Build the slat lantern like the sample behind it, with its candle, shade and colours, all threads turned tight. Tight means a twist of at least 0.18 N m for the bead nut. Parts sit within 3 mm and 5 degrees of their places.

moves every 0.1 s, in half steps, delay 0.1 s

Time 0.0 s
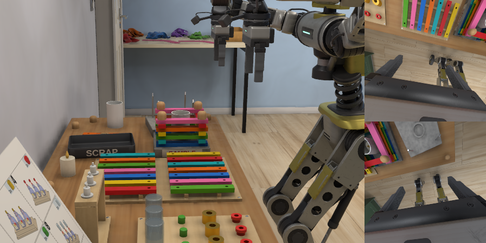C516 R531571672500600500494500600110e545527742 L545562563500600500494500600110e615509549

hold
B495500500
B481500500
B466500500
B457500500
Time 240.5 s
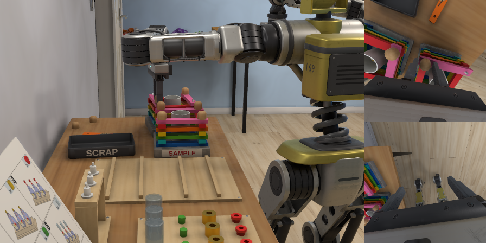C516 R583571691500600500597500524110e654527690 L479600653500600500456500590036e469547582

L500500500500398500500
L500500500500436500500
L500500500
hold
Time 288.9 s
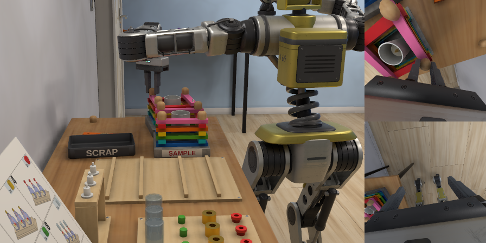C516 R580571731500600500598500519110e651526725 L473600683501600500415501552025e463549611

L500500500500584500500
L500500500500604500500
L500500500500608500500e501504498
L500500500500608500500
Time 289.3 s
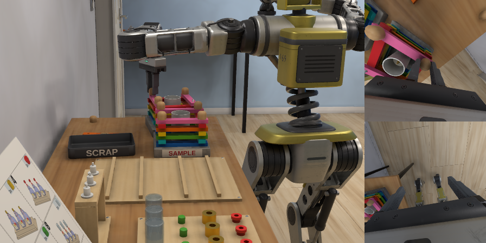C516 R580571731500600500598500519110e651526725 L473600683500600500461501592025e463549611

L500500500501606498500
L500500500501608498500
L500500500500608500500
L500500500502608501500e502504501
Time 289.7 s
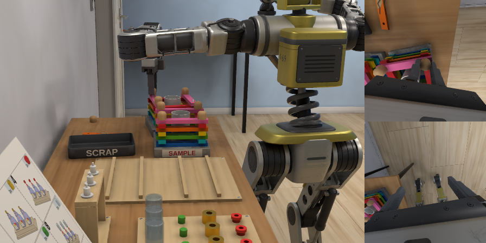C516 R580571731500600500598500519110e651526725 L473600683500600499540500592025e463548612

L500500500503608499500
L500500500500608500500
L500500500500608500500
L500500500501608498500e502506501
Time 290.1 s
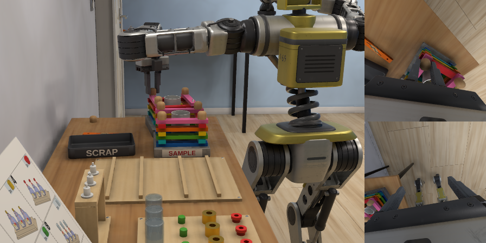C516 R580571731500600500598500519110e651526725 L473600683500600500594500534025e463548611

L500500500500606500500
L500500500500606500500
L500500500501608498500
L500500500501608498500
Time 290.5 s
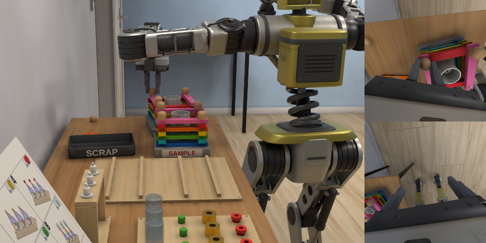C516 R580571731500600500598500519110e651526725 L473601683500600500590500456025e463548611

L500500500500608500500
L500500500500608500500e501506503
L500500500500608500500
L500500500500608500500
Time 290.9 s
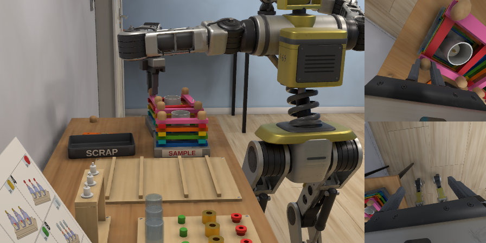C516 R580571731500600500598500519110e651526725 L473601683500600500530500405025e463549611

L500500500500608500500
L500500500500608500500
L500500500500608500500
L500500500500608500500e501504498
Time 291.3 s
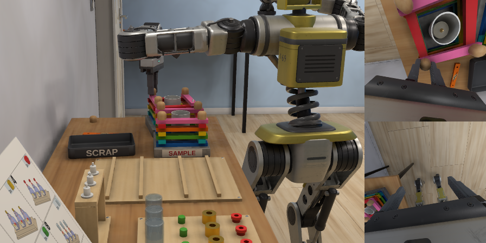C516 R580571731500600500598500519110e651526725 L473601683500600500451500413025e463548611

L500500500501608498500
L500500500501608498500
L500500500500600500500
L500500500500562500500
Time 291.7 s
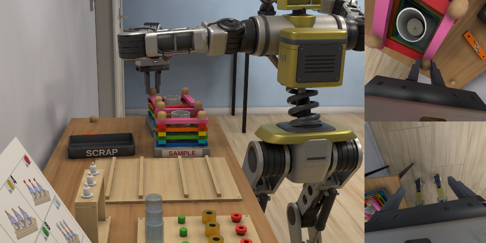C516 R580571731500600500598500519110e651526725 L473601683500600500406500465025e463548611

L500500500501522498500
hold
hold
L500500500500500500510
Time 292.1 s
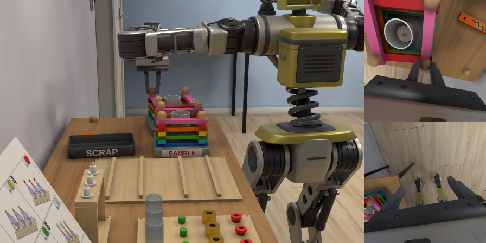C516 R580571731500600500598500519110e651526725 L473601683500600500400500493025e463548611

hold
hold
hold
L500500500501492498500
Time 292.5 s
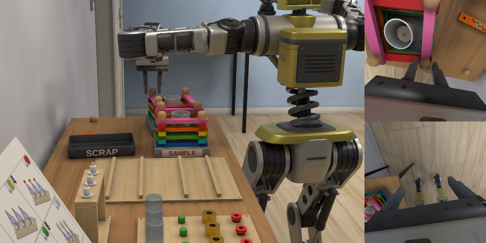C516 R580571731500600500598500519110e651526725 L473601683500600500400500493035e463548611

L500500500500454500500e501508496
L500500500500414500500
L499500502500396500500
L500500500500394500500
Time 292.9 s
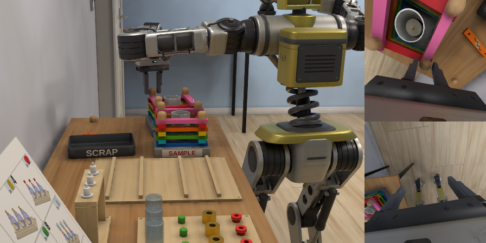C516 R580571731500600500598500519110e651526725 L473601683501600500413501451035e463549611

L500500500500394500500
L500500500500392500500e501504498
L500500500498392499500
L500500500498392499500
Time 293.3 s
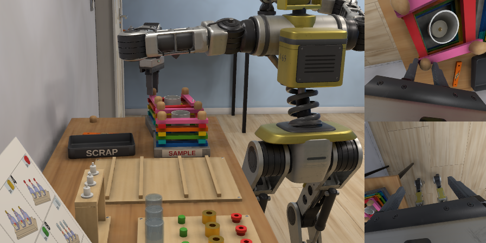C516 R580571731500600500598500519110e651526725 L473601683500600500475500403035e463548611

L500500500500392500500
L500500500500392500500e502506501
L500500500500392500500
L500500500500394500500
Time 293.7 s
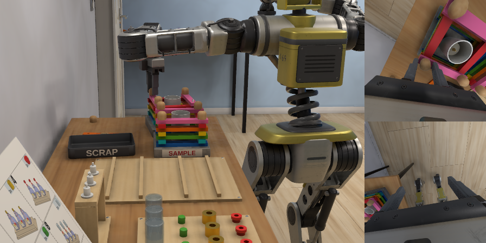C516 R580571731500600500598500519110e651526725 L473601683501600500553500415035e463549611

L500500500498394499500
L500500500498392499500
L500500500500392500500e501504503
L500500500500392500500
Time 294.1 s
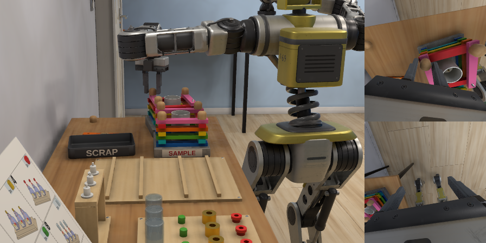C516 R580571731500600500598500519110e651526725 L473601683501600500598499479035e463548611

L500500500500392500500
L500500500498392499500
L500500500500394500500
L500500500500394500500e502508501
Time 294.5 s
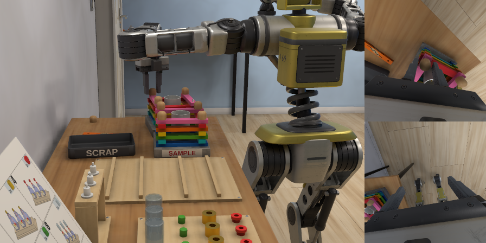C516 R580571731500600500598500519110e651526725 L473601683500600500576500564035e463548611

L500500500500392500500
L500500500500392500500
L500500500498392499500
L500500500500392500500
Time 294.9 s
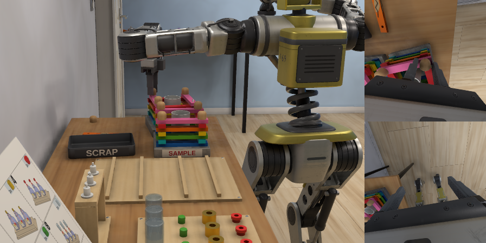C516 R580571731500600500598500519110e651526725 L473601683500600500516500599035e463549611

L500500500500392500500
L500500500500392500500e502508501
L500500500500394500500
L500500500500400500500
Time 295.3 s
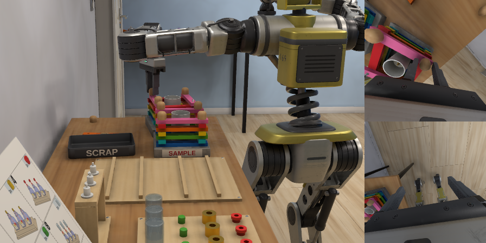C516 R580571731500600500598500519110e651526725 L473601683500600500432500573035e463549611

L501500498500438500500
L500500500500478500500
hold
L500500500500500500464
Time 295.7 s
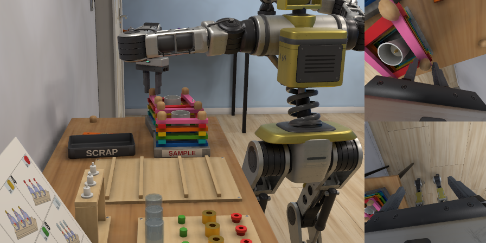C516 R580571731500600500598500519110e651526725 L473601683500600500414500551035e463549611

hold
hold
hold
L500500500500508500500
L500500500500546500500
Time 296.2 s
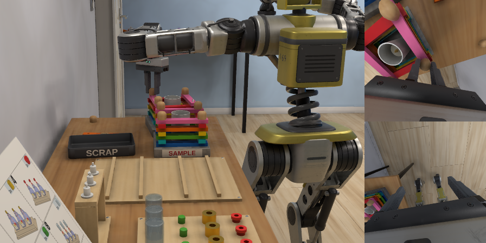C516 R580571731500600500598500519110e651526725 L473601683501600500414500552026e463549611

L500500500500586500500
L500500500500604500500
L500500500500606500500e500502500
L500500500500606500500
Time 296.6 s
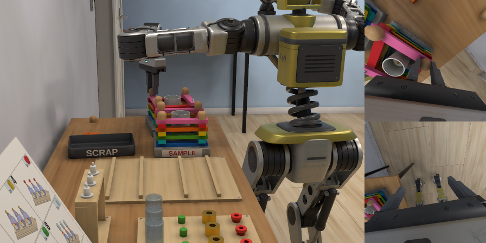C516 R580571731500600500598500519110e651526725 L473601683501600500452500588026e463548611

L500500500500608500500
L500500500500608500500
L500500500500608500500e501504498
L500500500500608500500
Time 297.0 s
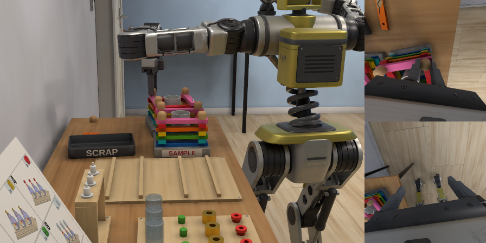C516 R580571731500600500598500519110e651526725 L473601683500600499540500592026e463549612

L500500500501608498500
L500500500501608498500
L500500500503608499500
L500500500503608499500e503506499
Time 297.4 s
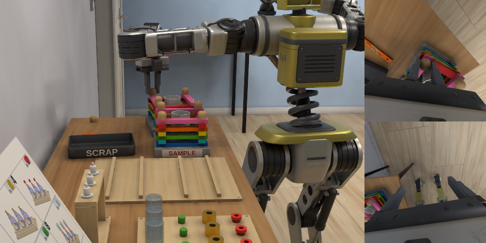C516 R580571731500600500598500519110e651526725 L473601683500600499590500544026e463548612

L500500500500606500500
L500500500500606500500
L500500500500608500500
L500500500500608500500
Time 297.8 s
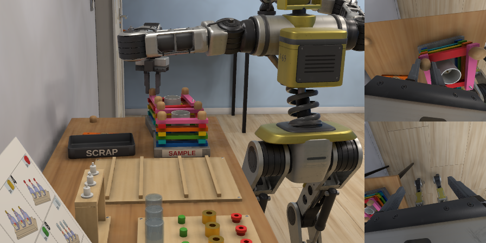C516 R580571731500600500598500519110e651526725 L473601683500600500590500456026e463548611

L500500500500608500500e501504498
L500500500500608500500
L500500500500608500500
L500500500501608498500
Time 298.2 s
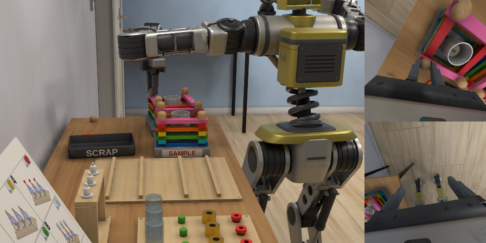C516 R580571731500600500598500519110e651526725 L473601683500600500540500408026e463548611

L500500500501608498500e501502498
L500500500500608500500
L500500500500608500500
L500500500502608501500
